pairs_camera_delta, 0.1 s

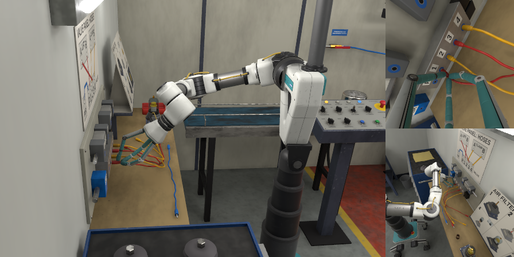R -250 118 1322, -73 64 24, 68 65 34, 7, tips 0 -18 200, 6 1 198, -5 1 197. Base. Camera 1656, 4 -91 -41

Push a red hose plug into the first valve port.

position x=-9 y=-2 z=-1 rotation rx=-0.1 ry=-0.1 rz=+0.4 grip=+8 thumb thumb_x=+0 thumb_y=-1 thumb_z=+1 index index_x=-16 index_y=-6 index_z=-7 middle middle_x=+15 middle_y=-6 middle_z=-6 | base forward=+0 left=+0 turn_left=+0.0
